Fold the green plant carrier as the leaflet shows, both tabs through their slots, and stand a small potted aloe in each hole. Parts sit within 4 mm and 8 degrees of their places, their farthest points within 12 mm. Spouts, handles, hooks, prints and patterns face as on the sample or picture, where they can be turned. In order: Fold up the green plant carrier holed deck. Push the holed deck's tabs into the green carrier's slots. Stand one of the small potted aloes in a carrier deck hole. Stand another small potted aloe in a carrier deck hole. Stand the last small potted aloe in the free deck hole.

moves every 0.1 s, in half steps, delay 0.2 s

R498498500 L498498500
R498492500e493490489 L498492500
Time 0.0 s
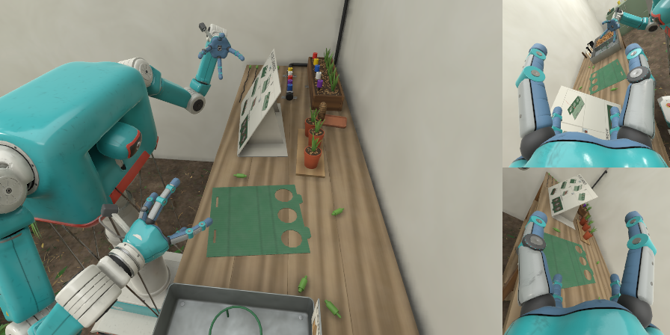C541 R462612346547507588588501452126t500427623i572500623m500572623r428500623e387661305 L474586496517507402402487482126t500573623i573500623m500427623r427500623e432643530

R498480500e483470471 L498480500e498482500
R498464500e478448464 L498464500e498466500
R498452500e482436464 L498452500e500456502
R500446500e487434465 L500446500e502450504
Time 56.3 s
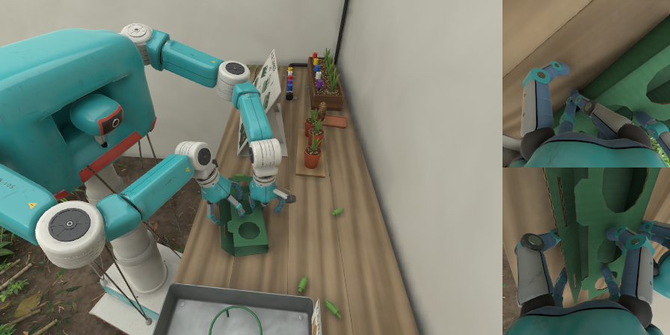C541 R484652382533594504574477437079t500453623i546500623m500545623r454500623e423599321 L507660386499600500510500401000t500480613i540500623m500474632r483500630e486588452

R511496502498500518500
R507498502498500513500
R504500501500500511500
R503500501499500509500
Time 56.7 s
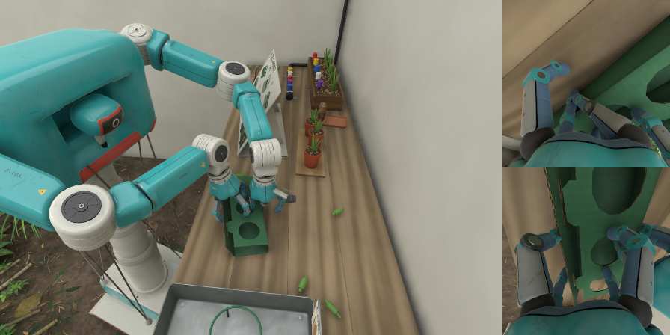C541 R487651383520598502577486438080t500453623i546500623m500546623r454500623e427596328 L507660386499600500510500401000t500480613i540500623m500473632r483500630e486588452

R503500501499500509500
R503500501
R504500501
R506498500i502500501
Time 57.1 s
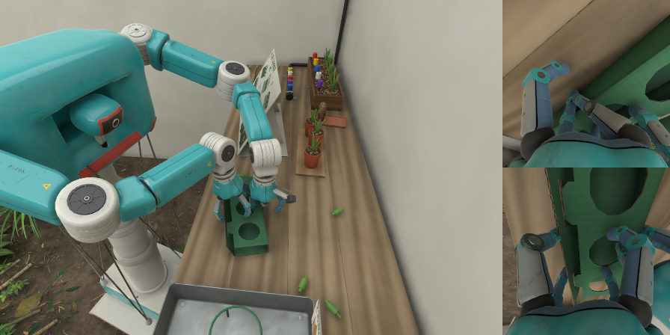C541 R487652383513599502578491438080t500453623i546500623m500546623r454500623e428595331 L507660386499600500510500401000t500480613i540500623m500473632r483500630e486588452

R506496500m500501501
R509496501t500502500
R511496500499502498500
R511496500
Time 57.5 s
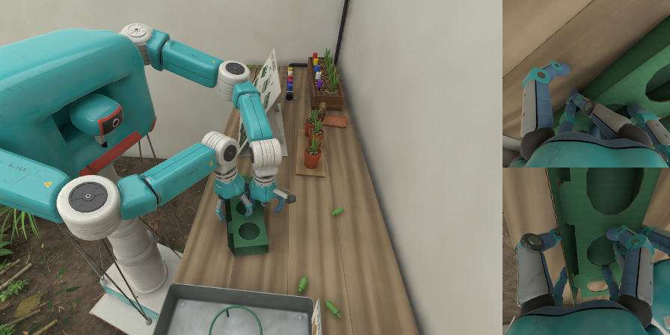C541 R488651383513599502578491438080t500453623i546500623m500547623r453500623e429594332 L507660386499600500510500401000t500480613i540500623m500473632r483500630e486588452

R511496502
R513496502i499500500
R511496500
R509496501501500497500
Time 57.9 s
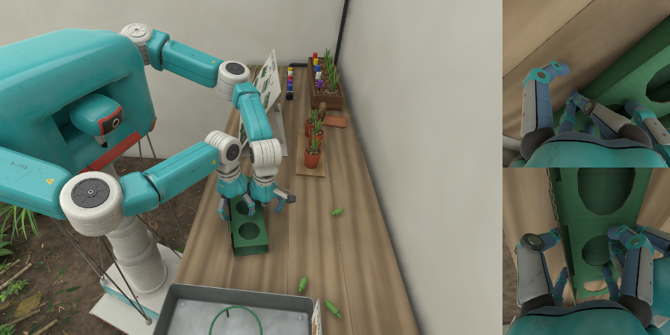C541 R490651383513599502578491438081t500453623i548500624m500547624r453500623e429594334 L507660386499600500510500401000t500480613i540500623m500473632r483500630e486588452

Rm500499499
R504498501
Rr502500500
Rt500501500i503500500m500503500r499500500
R500496500t500500499i503500499r498500500
R497494499
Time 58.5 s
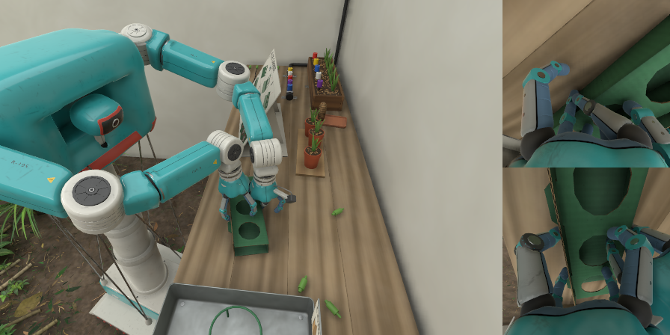C541 R491651383513599502578491438081t500452623i547500624m500546623r452500623e430593335 L507660386498600499510500401000t500480613i540500623m500473632r483500630e486588453

R493490498500502500500
R489482498m500501500
R487470498t500499501
R485458495
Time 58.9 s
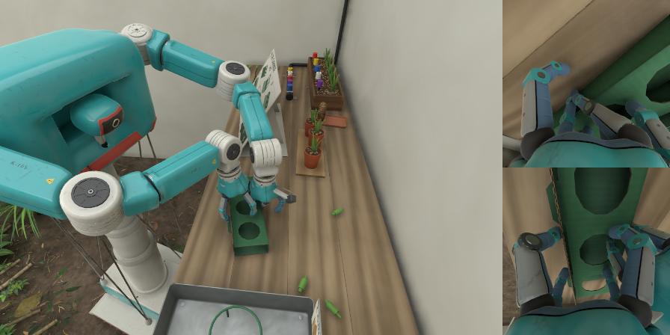C541 R490650383514599502578491438084t500452622i549500623m500549623r451500623e429593334 L507660386498600500510500401000t500480613i540500623m500473632r483500630e486588453

R482446485e501474468
R477440472 L494510502499500503500
R473440454501498497500 L496508499499504503500
R471444440502498493500 L496508499500510500500
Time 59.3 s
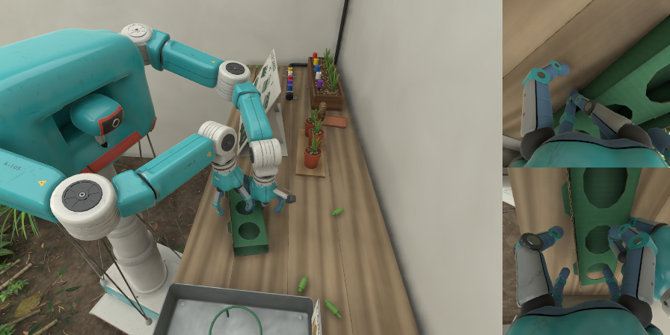C541 R487642382514599502577491437085t500451623i550500623m500549623r450500623e429590329 L507660386499600500510500401000t500480613i540500623m500473632r483500630e486588452

R473456423502496487500 L497506499499516498500
R478466412502494482500 L499502498499518498500m500506499
R481474405505492479500 L502498499500512500500
R480478401507492476500 L500494500500508500500m500504500r501500500
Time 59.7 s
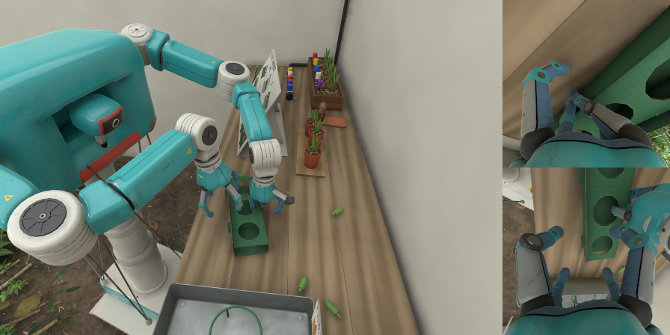C541 R481630369520598503578486439085t500451623i550500623m500549623r450500623e424586313 L507660385499600500503500400000t500480613i540500623m500472632r483500630e485588452

R481478397506492475500 L500492500
R479478399503492473500e409494415 L498490501t500497497
R480478401503492473500
R481478403504492475500
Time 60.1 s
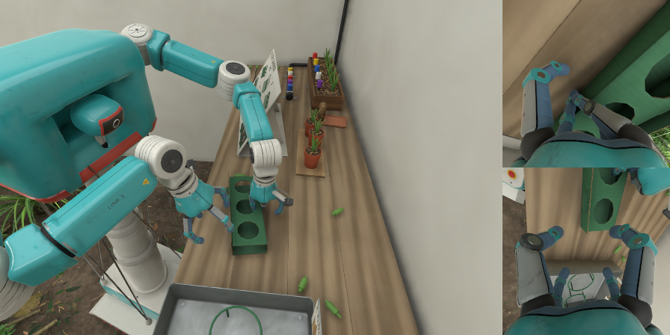C541 R478625347536593509578475443085t500451623i550500623m500549623r450500623e408587292 L507660385499600500496500400000t500480613i540500623m500472632r481500631e486587452

R481480405505492477500
R484482412505492477500
R488484436505494483500
R490488459503496490500
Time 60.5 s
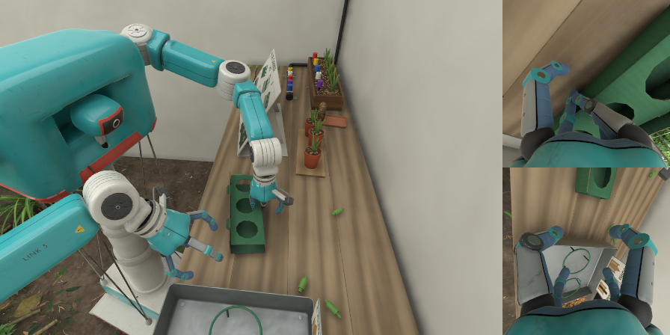C541 R474621326552584514575462446085t500451623i550500623m500549623r450500623e387586278 L507659385499600500496500400000t500480613i540500623m500471632r481500631e486587452

R495494480
R499498496499500498500
hold
hold
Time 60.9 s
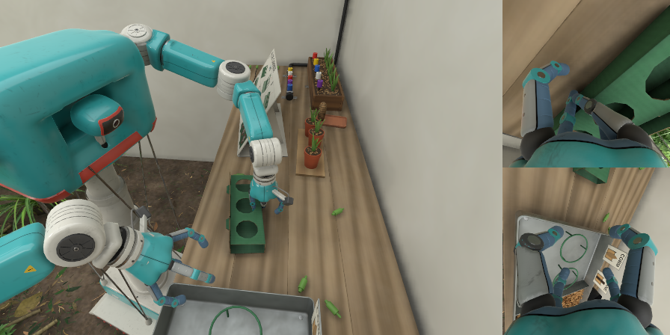C541 R472618316559579518574457448085t500451623i550500623m500549623r450500623e377585274 L507659385499600500496500400000t500480613i540500623m500472632r481500631e486587452

R498498501
hold
L496496501
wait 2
L498496501t501500500m500501500r499500500
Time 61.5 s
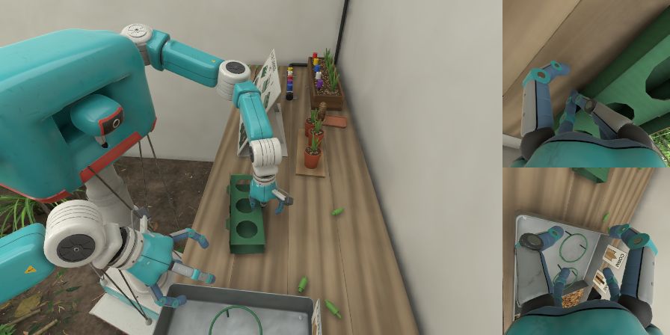C541 R473619316559579517573456448085t500451623i550500623m500549623r450500623e377585274 L507659385499600500496500400000t500480613i540500623m500472632r481500631e486587452

Lm500501500r491500501
Lm500501500r496500500
Lm500501500r496500500
Lr496500500
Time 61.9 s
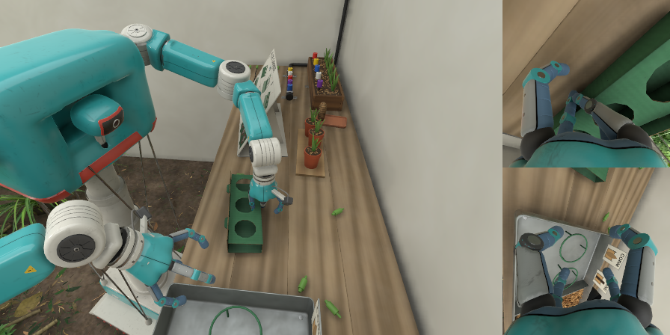C541 R473619316559579517573456448085t500451623i550500623m500549623r450500623e377585274 L507659385499600500496500400000t500481614i540500623m500471633r479500631e486587452

hold
Lr496500500
Lr496500500
Lr496500500
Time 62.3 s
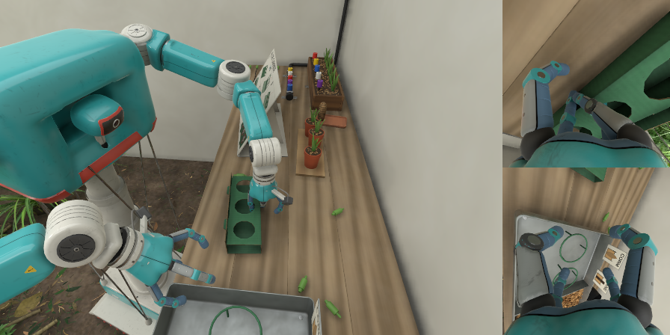C541 R473619316559579517573456448085t500451623i550500623m500549623r450500623e377585274 L507659385499600500496500400000t500481614i540500623m500470633r473500631e486587452

Lr496500500
Lr496500500
Lr496500499
Lr496500499
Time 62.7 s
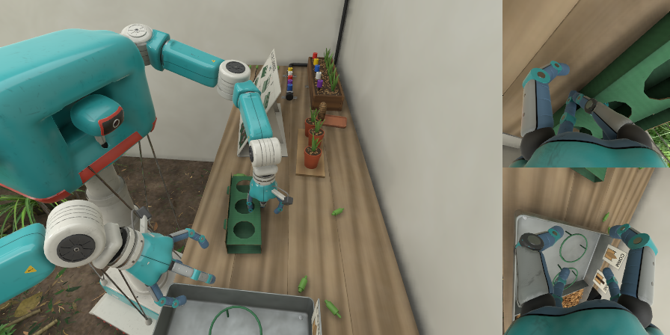C541 R473619316559579517573456448085t500451623i550500623m500549623r450500623e377585274 L507659385499600500496500400000t500481614i540500623m500470633r469500631e486587452

Lr496500499
L503492501r496500499
L507482502r496500499
L507466502r496500499
